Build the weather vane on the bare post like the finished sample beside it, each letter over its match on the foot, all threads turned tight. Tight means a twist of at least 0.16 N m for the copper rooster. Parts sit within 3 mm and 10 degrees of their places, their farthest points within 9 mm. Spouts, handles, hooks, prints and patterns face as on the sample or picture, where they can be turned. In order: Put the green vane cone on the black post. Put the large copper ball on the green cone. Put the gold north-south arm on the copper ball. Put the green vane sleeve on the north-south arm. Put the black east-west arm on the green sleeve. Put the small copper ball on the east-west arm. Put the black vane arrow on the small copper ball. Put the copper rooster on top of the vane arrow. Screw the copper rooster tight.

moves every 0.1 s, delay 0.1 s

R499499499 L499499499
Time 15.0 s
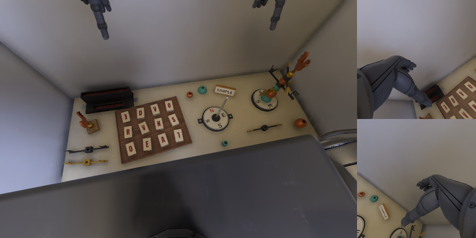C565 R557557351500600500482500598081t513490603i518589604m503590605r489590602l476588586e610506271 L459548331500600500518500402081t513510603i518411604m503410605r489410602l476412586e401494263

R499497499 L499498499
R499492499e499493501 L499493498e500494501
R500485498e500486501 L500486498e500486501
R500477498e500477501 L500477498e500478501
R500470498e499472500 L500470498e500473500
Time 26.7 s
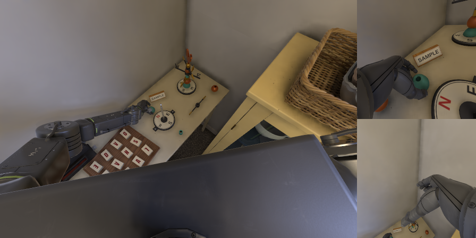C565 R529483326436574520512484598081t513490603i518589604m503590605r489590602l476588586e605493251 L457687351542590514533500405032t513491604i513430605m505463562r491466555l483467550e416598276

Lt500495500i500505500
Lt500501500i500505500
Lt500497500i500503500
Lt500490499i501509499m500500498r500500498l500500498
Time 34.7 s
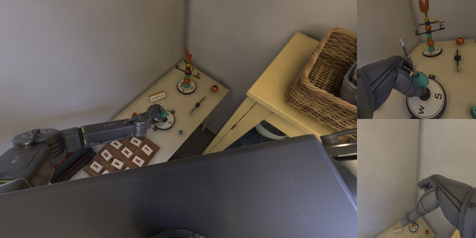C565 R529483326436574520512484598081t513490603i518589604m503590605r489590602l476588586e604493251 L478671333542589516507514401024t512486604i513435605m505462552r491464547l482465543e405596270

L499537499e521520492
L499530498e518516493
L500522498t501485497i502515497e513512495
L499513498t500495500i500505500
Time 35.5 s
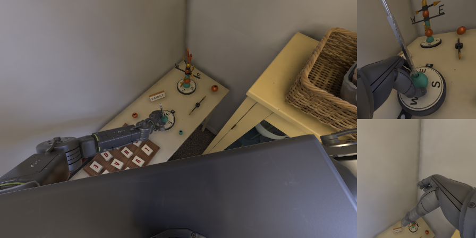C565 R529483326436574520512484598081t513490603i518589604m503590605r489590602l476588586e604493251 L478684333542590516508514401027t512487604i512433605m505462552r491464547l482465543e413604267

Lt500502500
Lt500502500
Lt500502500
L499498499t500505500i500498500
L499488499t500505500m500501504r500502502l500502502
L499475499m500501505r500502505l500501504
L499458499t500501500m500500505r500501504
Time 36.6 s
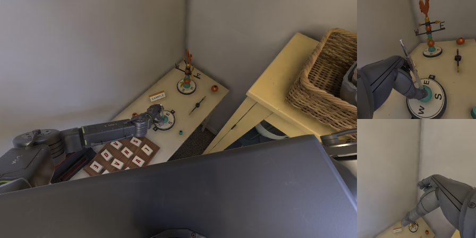C565 R529483326436574520512484598081t513490603i518589604m503590605r489590602l476588586e605493251 L478666333542590516508514401033t512492604i512430605m505463561r492466553l482467548e405596270

L499429498m500500501r500500502l500500501e475462511
L493432497499499500500e475462507
L484438495498497500500e474463501
L467454491497495501500r500500501e469466489
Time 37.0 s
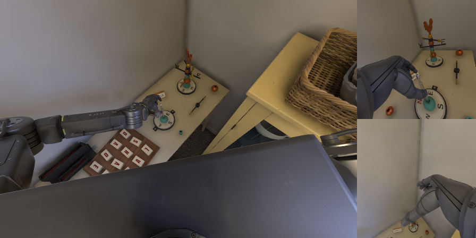C565 R529483326436574520512484598081t513490603i518589604m503590605r489590602l476588586e605493251 L477645333541590516509514401033t512492604i512430605m505463562r492466555l482467550e397584273

L451471487496493501500e465471476
L439485484496492501500e462472466
L433491483496492501500
L431493483496492501500
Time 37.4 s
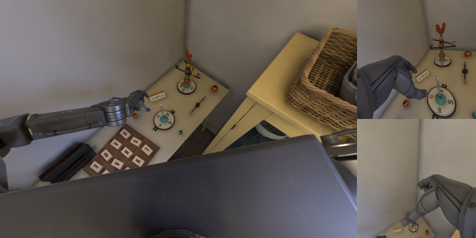C565 R529483326436574520512484598081t513490603i518589604m503590605r489590602l476588586e605493251 L462635329539591515516510402033t512492604i512430605m505463562r492466555l482467550e386575268

L431493484495491501500
L432493484495491501500
L432493483495491501500
L434493483496492500500
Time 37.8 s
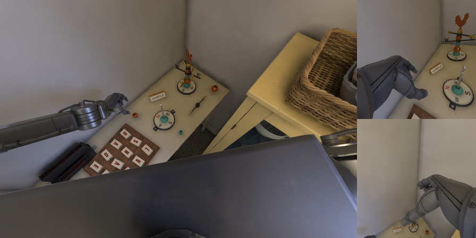C565 R529483326436574520512484598081t513490603i518589604m503590605r489590602l476588586e605493251 L441633325537592514525505403033t512492604i512430605m505463562r492466555l482467550e376567254

L437493484496492500500
L447494487497493500500
L458496490497494501500
L474497493
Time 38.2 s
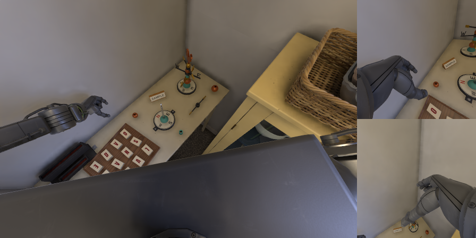C565 R529483326436574520512484598081t513490603i518589604m503590605r489590602l476588586e605493252 L421632320536592514533501406033t512492604i512430605m505463562r492466555l482467550e371559240

hold
hold
hold
hold
hold
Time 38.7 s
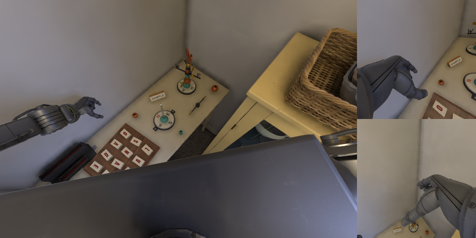C565 R529483326436574520512484598081t513490603i518589604m503590605r489590602l476588586e605493251 L416631319535593513535500406033t512492604i512430605m505463562r492466555l482467550e370557236

B499498497
B496492487
B492483472
L504498499500500500500 B487475457
B483468444
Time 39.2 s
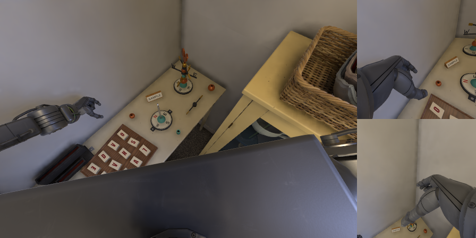C565 R529483326437575520512484598081t513490603i518589604m503590605r489590602l476588586e607493251 L417632319535593513535500406033t512492604i512430605m505463562r492466555l482467550e373557236

B479462435
B477458428
B476457425
B476457425
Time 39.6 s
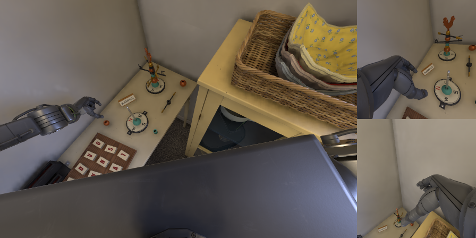C565 R530483326436574520512484598081t513490603i518589604m503590605r489590602l476588586e605493250 L417631319535593513535500406033t512492604i512430605m505463562r492466555l482467550e370557235

B477459429
B479463435
B483469444
B487475456
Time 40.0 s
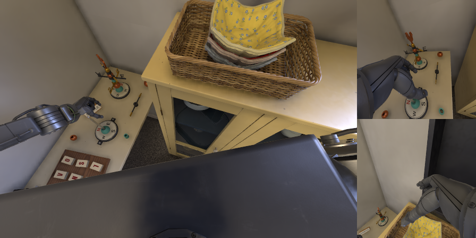C565 R529483326436574520512484598081t513490603i518589604m503590605r489590602l476588586e604493251 L416631319535593513535500406033t512492604i512430605m505463562r492466555l482467550e369557236

B492483471
B496492487
hold
hold
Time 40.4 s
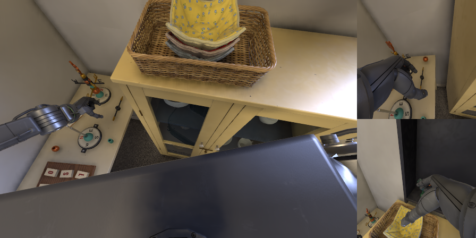C565 R529483326436574520512484598081t513490603i518589604m503590605r489590602l476588586e603493252 L415631320535593513535500406033t512492604i512430605m505463562r492466555l482467550e368557237

hold
hold
hold
hold
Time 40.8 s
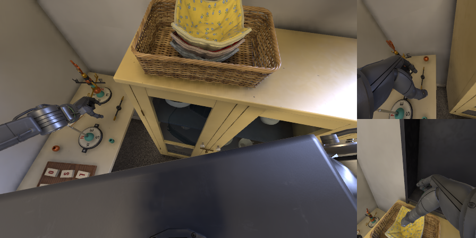C565 R529483326436575520512484598081t513490603i518589604m503590605r489590602l476588586e606493251 L417631319535593513535500406033t512492604i512430605m505463562r492466555l482467550e371557236

hold
hold
hold
hold
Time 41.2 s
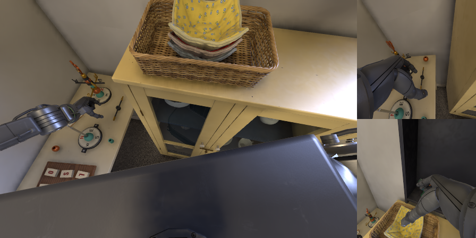C565 R529483326436574520512484598081t513490603i518589604m503590605r489590602l476588586e605493252 L416631319535593513535500406033t512492604i512430605m505463562r492466555l482467550e370557236

hold
hold
R502501498 L501500499
R501504499e500505500 L500504499e500505501
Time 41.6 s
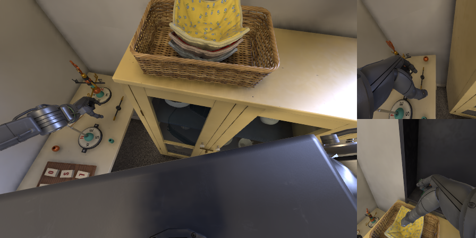C565 R529483326436574520512484598081t513490603i518589604m503590605r489590602l476588586e605493251 L416631319535593513535500406033t512492604i512430605m505463562r492466555l482467550e370557236

R500511499e500511501 L500511499e500511500
R500519499e499519501 L500519499e500519500
R500526499e500525500 L501526499e500526501
R501533498e502530500 L501533499e501531502
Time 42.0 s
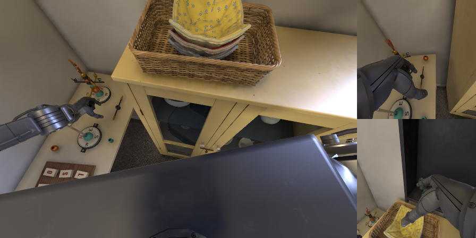C565 R529483326436574520512484598081t513490603i518589604m503590605r489590602l476588586e605493252 L416631319535593513535500406033t512492604i512430605m505463562r492466555l482467550e370557236

R501532498e502530500 L501532499e501531502
R501531498e501529500 L501530499e500530501
R501528499e500528500 L501528499e500529501
R501528499e500528500 L500528499e500529501
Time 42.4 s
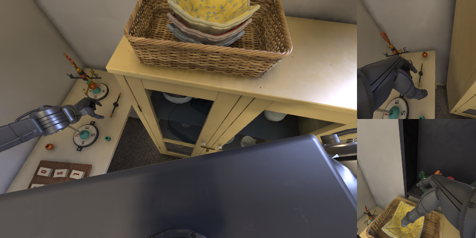C565 R529485326436574520512484598081t513490603i518589604m503590605r489590602l476588586e605494251 L416633319535593513535500406033t512492604i512430605m505463562r492466555l482467550e370558237

R501527499e499528501 L500527499e500528500
R501529499e500529501 L500528499e500529501
R501529499e500529501 L500528499e500529500
R500528498e500528500 L501528499e500529500
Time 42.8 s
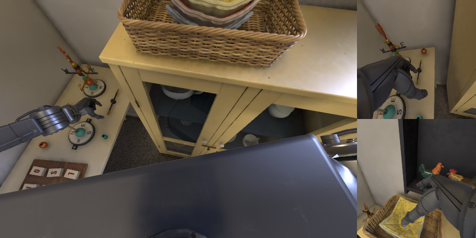C565 R529485326436574520512484598081t513490603i518589604m503590605r489590602l476588586e605494251 L416633319535593513535500406033t512492604i512430605m505463562r492466555l482467550e370558237

R500526498e499527500 L501526499e500528500
R500527498e499527500 L501527499e500528501
R501527499e499528500 L500527499e500528500
R501527499e499528501 L500527499e500528500
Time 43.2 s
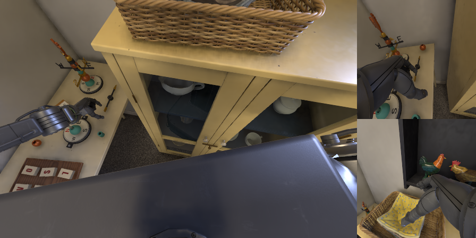C565 R529485326436574520512484598081t513490603i518589604m503590605r489590602l476588586e605493251 L417633319535593513535500406033t512492604i512430605m505463562r492466555l482467550e370558237

R501524499e498527501 L500524500e500527499
R501518499e497522501 L501518500e499522499
hold
L500504499
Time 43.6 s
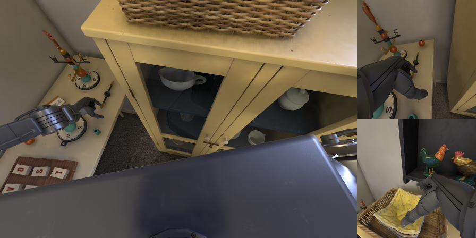C565 R529484326436574520512484598081t513490603i518589604m503590605r489590602l476588586e605493251 L416632319535593513535500406033t512492604i512430605m505463562r492466555l482467550e370557237

hold
hold
hold
L501500511500498500500t500503500i500497500
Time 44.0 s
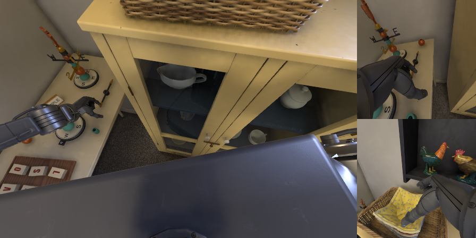C565 R529483326436574520512484598081t513490603i518589604m503590605r489590602l476588586e605493252 L416631319535593513535500406033t512492604i512430605m505463562r492466555l482467550e370557236

L501500524500495499500
L501500542501492498500t500502500
L501500555501489498500
L502500564502487498500
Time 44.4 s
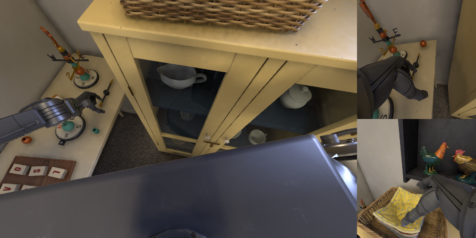C565 R529483326436574520512484598081t513490603i518589604m503590605r489590602l476588586e605493252 L416631328536592515540499408037t512494604i512427605m505463562r492466555l482467550e371559241

L502499568502486498500
L502499570502486498500e524512555
L502499571502485498500e529512556
R500500498 L502498571502485498500e533510556
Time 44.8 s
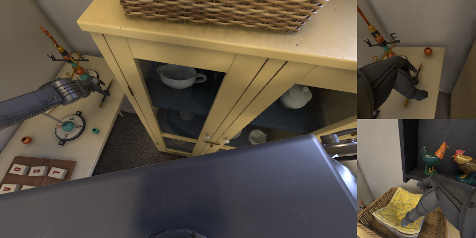C565 R529483326436574520512484598081t513490603i518589604m503590605r489590602l476588586e605493251 L417631349536591521552499415037t512494604i512427605m505463562r492466555l482467550e377563257

L502498571503485498500e537509554
L502498571503485498500
L502499570503485498500
L502500569503486499500
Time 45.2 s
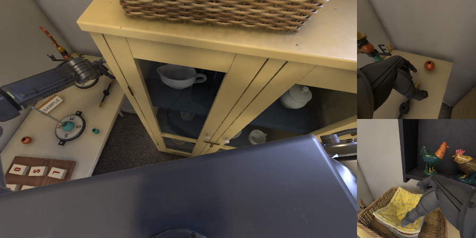C565 R529483326436574520512484598081t513490603i518589604m503590605r489590602l476588586e605493251 L417631372534590528565499424037t512494604i512427605m505463562r492466555l482467550e387566274

L502503564503487499500
L502510548502490500500
L501516529
L500516513
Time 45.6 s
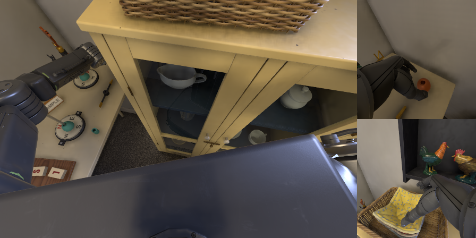C565 R529483326436574520512484598081t513490603i518589604m503590605r489590602l476588586e604493251 L418633391532589534574499433037t512494604i512427605m505463562r492466555l482467550e405570288

L499511504
L499505500501499500500
L499502499
hold
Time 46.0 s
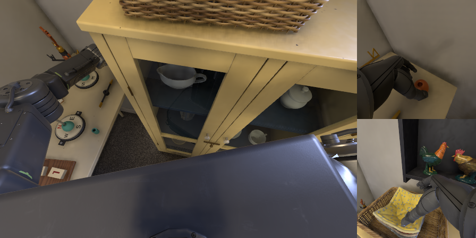C565 R529483326436574520512484598081t513490603i518589604m503590605r489590602l476588586e605493251 L418637393531588535575500434037t512494604i512427605m505463562r492466555l482467550e412573291

hold
hold
hold
L500507498
L500514498
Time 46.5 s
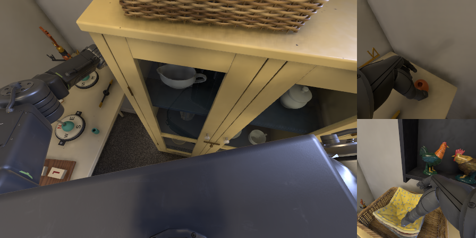C565 R529483326436574520512484598081t513490603i518589604m503590605r489590602l476588586e605493251 L418637393531588535576500435037t512494604i512427605m505463562r492466555l482467550e412573291

L500521498
L500521498
L500517498
L500512498t500496500i500503500
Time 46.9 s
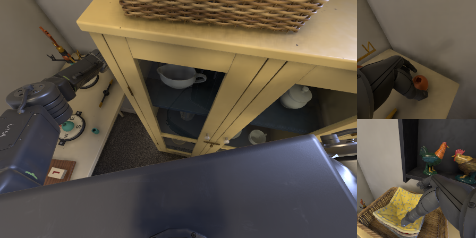C565 R529483326436574520512484598081t513490603i518589604m503590605r489590602l476588586e605493251 L418643393531588535576500434037t512494604i512427605m505463562r492466555l482467550e415576292

L500507499t500494500i500505500
L500505499
Lt500495500i500505500
Lt500496500i500505500
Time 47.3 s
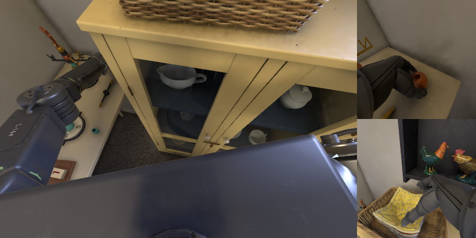C565 R529483326436574520512484598081t513490603i518589604m503590605r489590602l476588586e605493251 L418646393531588535576500435030t512489604i512431605m505463562r492466555l482467550e419578293

L500500498t500502500i500505500
Li500502500
Lt500494499i501506499
Lt501485498i502513498m500500497r500500498l500500498
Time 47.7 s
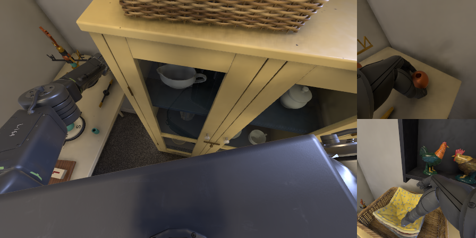C565 R529483326436574520512484598081t513490603i518589604m503590605r489590602l476588586e605493251 L418646393531588535576500435028t512490604i512435605m505463562r492466555l482467550e419578293

Lt501479497i502518496l501500498
Lt502482497r500500497
Lt502482497i502518496m500500497l501499498
Li502519496r500500498
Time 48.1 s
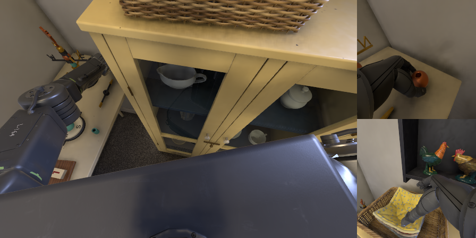C565 R529483326436574520512484598081t513490603i518589604m503590605r489590602l476588586e605493251 L418646393531588535576500435023t512486604i512437605m505463559r492466553l483467548e419578293

L500498498m500500497r500500498l500500498
Li502518496m500500497r500500498l500500498
hold
Lt502481496m500500498r500500498l500500498
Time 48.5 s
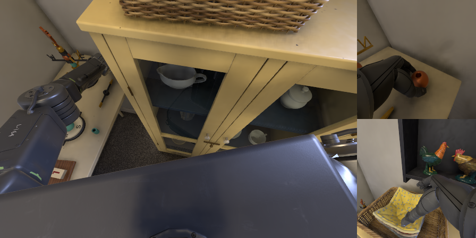C565 R529483326436574520512484598081t513490603i518589604m503590605r489590602l476588586e605493251 L418646393531588535576500435023t512486604i512437605m505463555r492466551l482467546e419578292

hold
Lm500499498r500499498l500499498
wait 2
L500495498
L500491498r500499499l500499500
L500480498500501500500e484487498
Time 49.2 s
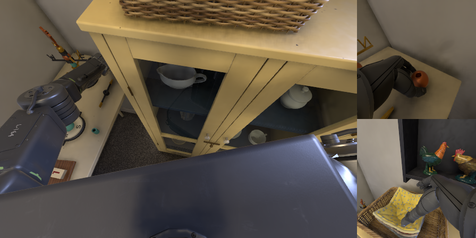C565 R529483326436574520512484598081t513490603i518589604m503590605r489590602l476588586e605493251 L418646393531588535576500435024t512486604i512437605m505462553r492465548l482466543e419578292

L499468497e475480497
L498451495500503500500
L496439491500503500500
L494431486500504500500
